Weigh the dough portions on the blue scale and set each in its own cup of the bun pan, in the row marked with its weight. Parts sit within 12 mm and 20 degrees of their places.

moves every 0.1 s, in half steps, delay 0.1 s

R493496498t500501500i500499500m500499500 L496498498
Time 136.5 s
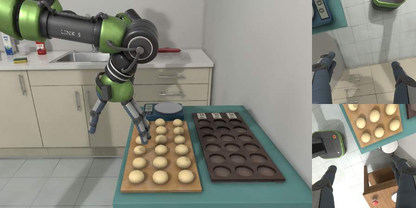C522 R476574389500600500595500469126t500425646i512574647m488574647e410492379 L453575583500600500405500530126t500575645i512426647m488426647e405518520

R496496495500504500500t500509500i500491500m500491500 L498500488501504502500
R498494491502510499500t500512500i500488500m500488500 L501506473503508503500
R502492483500520497500t500511500i500489500m500489500 L504512452505514503500
R504490476502528496500t500510499i500490499m500490499 L503516435507520505500
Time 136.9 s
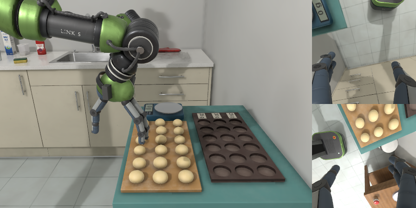C522 R476574388500600500593500464109t500436646i512562647m488562647e409493378 L454576579498600501406498535126t500575645i512426647m488426647e405520516

R505488472502534496500t500511500i500489500m500489500 L501520416507526505500
R506484466503540497500t500511500i500489500m500489500 L497524406508530506500
R505482465502542499500t500512500i500488500m500488500 L493526401508532506500
R503478463502542499500t500511500i500489500m500489500 L489526400507532505500
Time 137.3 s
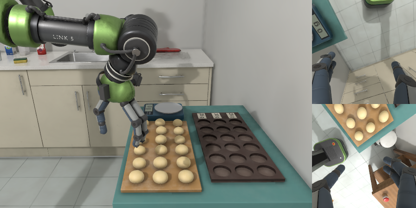C522 R478572382502600501582499443084t500449646i512550647m488550647e407497374 L454581563495600507414492551126t500575645i512426647m488426647e399528504

R502476462502542499500t500511500i500489500m500489500 L485524401505532503500
R499472462502544499500t500502500i500498500m500498500 L481524402504532505500
R498470460500544500500t500506500i500495500m500495500 L473524402503532503500
R496468461498542501500t500501500i500499500m500499500 L469524403501532502500
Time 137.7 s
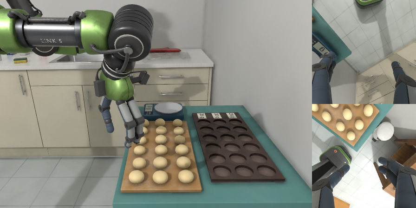C522 R479567375502600501563499423068t500457646i512542647m488542647e403502369 L452585545494599511426488567126t500575645i512426647m488426647e388534492

R495466460498542501500t500504500i500497500m500497500 L465524404500532500500
R492464460498542501500i500498500m500498500 L462522407500532500500
R490464459498542501500t500504500i500497500m500497500 L459522410499532498500
R486460462497542503500t500501500i500499500m500499500 L455522412496532498500
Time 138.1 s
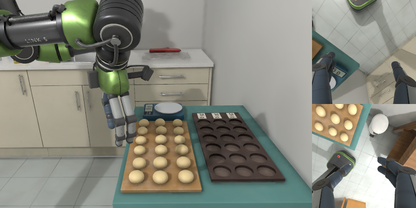C522 R478561368501600499541499409061t500461646i512539647m488539647e399506365 L445590528497599513442488580126t500575645i512426647m488426647e374537484

R484458462497544503500i500499500m500499500 L451522413495532497500
R482456463497544503500 L447520414493532498500
R481456464497542503500 L444520417490532498500
R477456467495542504500 L442520418489532496500
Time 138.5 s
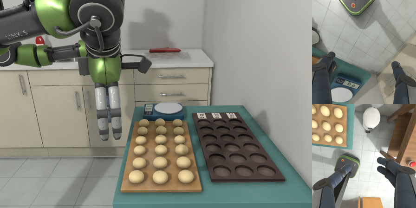C522 R476554362499600497517497402060t500461646i512538647m488538647e396509363 L438593514500599510457491590126t500575645i512426647m488426647e361538480

R476454468495542504500 L441520419486530496500
R473452471495542504500 L438520422486530496500
R473450473497542503500 L434518424483528496500
R472452476497542503500 L431516427482528497500
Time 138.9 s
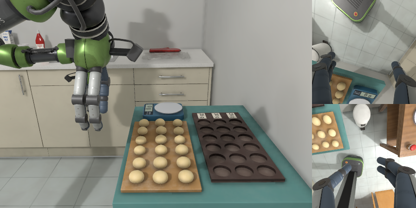C522 R471545356496600495487495401060t500461646i512538647m488538647e391513360 L425598497504600501477500597126t500575645i512426647m488426647e341536481

R471452477497542503500 L430514428479526497500
R471450480496542501500 L428514430476526496500
R467450483496542501500 L425512432475524498500
R467450486497544500500 L424508433473520499500
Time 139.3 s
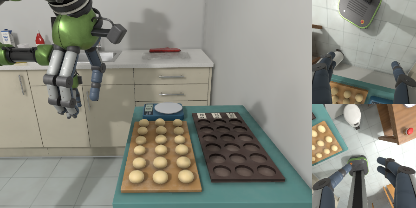C522 R466536352493600494461492408060t500461646i512538647m488538647e388516359 L413600484505599486494514599126t500575645i512426647m488426647e326531485

R467450488497544500500 L422506435473518499500
R468452490499542498500 L422504437470516499500
R468452493499542498500 L420500439469514500500
R468452493499542496500 L419496440469512503500
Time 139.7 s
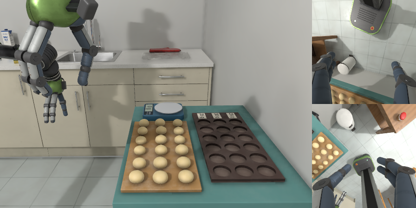C522 R461528350493600495440492420060t500461646i512538647m488538647e385517359 L400601473503596471503529596126t500575645i512426647m488426647e317526491

R468452496499542496500 L419492443469510503500
R467452498501542494500 L416490445467506504500
R469454500502540493500 L419486450467502504500
R472458500502538493500 L423482455468502506500
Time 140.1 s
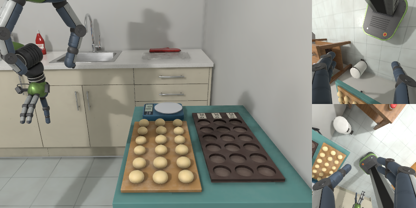C522 R455519349496600497419495441060t500461646i512538647m488538647e382520359 L384599461499587451507549587126t500575645i512426647m488426647e305516501

R474464501502532493500 L435482463471500506500
R478472502503526495500 L447484471477498506500
R484478503502520496500 L461488478483498504500
R488484502500514497500 L472490485488498505500
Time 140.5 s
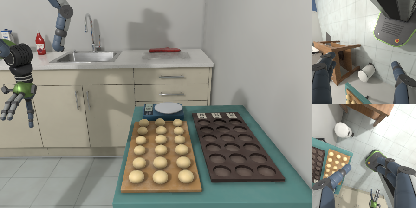C522 R451513349499600500410499457060t500461646i512538647m488538647e381521359 L374596455497578438505562578126t500575645i512426647m488426647e300510506

R493490501502508499500 L482492491
L492496496496500501500
hold
L497500500
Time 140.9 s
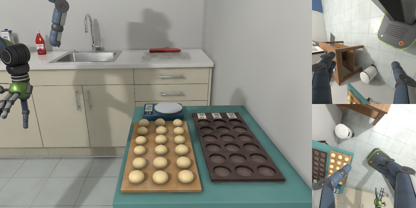C522 R451512349500600500408500460060t500461646i512538647m488538647e381521359 L372595453496576435504565576126t500575645i512426647m488426647e300509508

hold
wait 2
R497498503
R494496502 L497500503
hold
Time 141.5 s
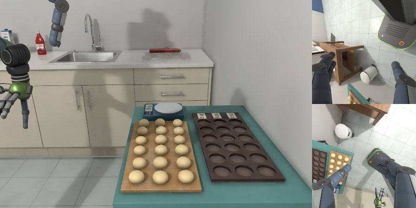C522 R451512349500600500408500460060t500461646i512538647m488538647e381521359 L372596453496576435504565576126t500575645i512426647m488426647e299509507

R496498501
L497498500
hold
hold
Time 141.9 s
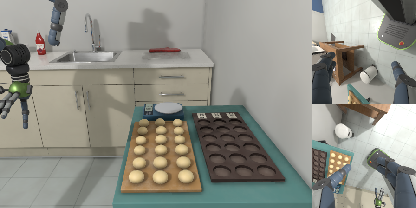C522 R451512349500600500408500460060t500461646i512538647m488538647e381521359 L371596453496576435504565576126t500575645i512426647m488426647e299509506

hold
B503505503
B508513509
B514522515
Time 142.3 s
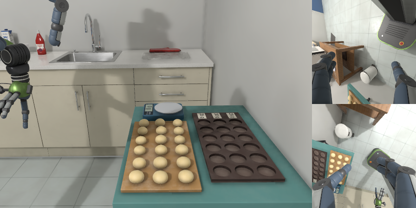C522 R451512350500600500408500460060t500461646i512538647m488538647e381521360 L372595454497576435504565576126t500575645i512426647m488426647e299509507

B519530519
B524537524
B528544528
B530549532
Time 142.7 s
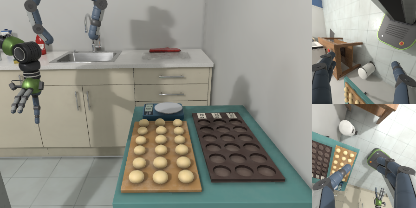C522 R470512370500600500411500454060t500461646i512538647m488538647e403521378 L383595468501576435499565576126t500575645i512426647m488426647e309509517

B532553535
L497500503 B534555537
R494496502499500498500 B535557537
B534557537
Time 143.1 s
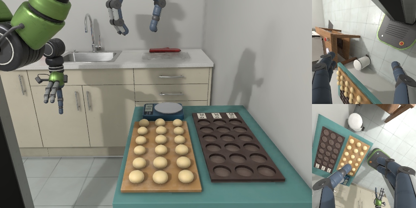C522 R497512405500600500417500444060t500461646i512538647m488538647e430521406 L401595493508576436491565576126t500575645i512426647m488426647e321509535

R497498503 B534556537
B533553535
B530549532
B527544529
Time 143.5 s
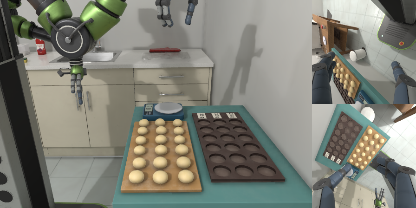C522 R520512444500600500424500436060t500461646i512538647m488538647e452521436 L415596520515576437482565574126t500575645i512426647m488426647e331509552

B524538525
B520531520
B514523515
B509514510
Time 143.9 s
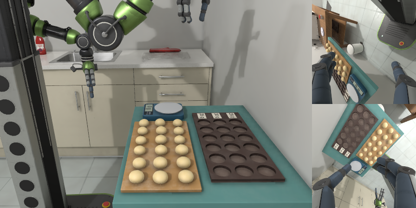C522 R532512468500600499428500431060t500461646i512538647m488538647e463521452 L422596538519576438477565572126t500575645i512426647m488426647e335508562

B504506505
hold
hold
hold
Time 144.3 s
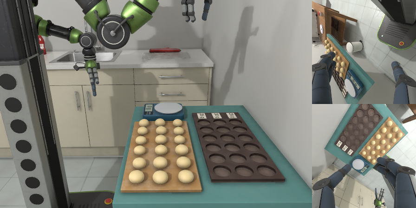C522 R535512474500600500429500429060t500461646i512538647m488538647e466521457 L423595542520576438476565572126t500575645i512426647m488426647e336508565

hold
hold
hold
hold
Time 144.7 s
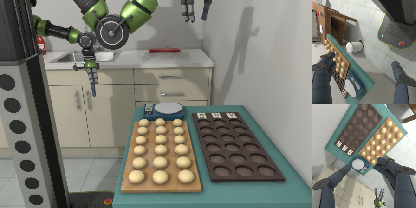C522 R535512474500600500429500429060t500461646i512538647m488538647e466521457 L423595541520576438476565572126t500575645i512426647m488426647e336509564

hold
hold
hold
hold
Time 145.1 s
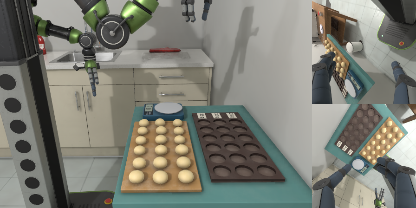C522 R535512474500600500429500429060t500461646i512538647m488538647e466521457 L423595541520576438476565572126t500575645i512426647m488426647e336509564

hold
R498502501 L498504501
R497510500e500512500 L497512500e500512500
R497522500e500524500 L497522500e500524500
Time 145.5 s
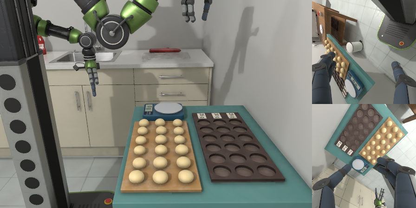C522 R535512474500600500429500429060t500461646i512538647m488538647e466522457 L423596541520576438476565572126t500575645i512426647m488426647e336509564

R496532498e503536500 L497532500e498536501
R497540500e500544500 L497542500e500544500
R497550500e497550500 L499552498e501550502
R497560500e492554499 L499560498e504554502
